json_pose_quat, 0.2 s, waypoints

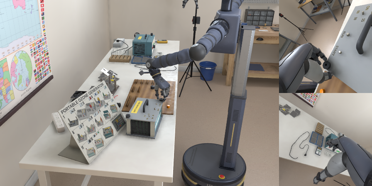R 361 -411 545, 0 0 -100, 100 0 0, 96, tips 15 -12 123, 21 106 124, 4 106 125, -13 107 122, -28 104 102. L 344 549 129, 0 0 -100, 87 -49 0, 21, tips 15 -21 124, 15 -71 125, 7 -44 74, -10 -40 66, -21 -39 60. Base. Camera -58 2094 909, 30 -86 -42, -94 -33 0
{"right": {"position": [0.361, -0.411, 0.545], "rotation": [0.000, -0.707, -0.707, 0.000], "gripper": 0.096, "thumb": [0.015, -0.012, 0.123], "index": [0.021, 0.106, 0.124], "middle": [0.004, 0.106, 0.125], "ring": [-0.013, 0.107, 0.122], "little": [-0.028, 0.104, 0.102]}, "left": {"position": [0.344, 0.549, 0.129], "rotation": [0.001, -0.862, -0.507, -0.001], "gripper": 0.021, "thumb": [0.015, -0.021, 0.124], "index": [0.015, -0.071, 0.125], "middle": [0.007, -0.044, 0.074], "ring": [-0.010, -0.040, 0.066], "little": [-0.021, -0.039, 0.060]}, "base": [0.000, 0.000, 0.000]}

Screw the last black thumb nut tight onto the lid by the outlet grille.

{"right": {"position": [0.362, -0.410, 0.545]}, "left": {"position": [0.342, 0.550, 0.129], "gripper": 0.010, "thumb": [0.016, -0.021, 0.124], "index": [0.015, -0.060, 0.126]}}
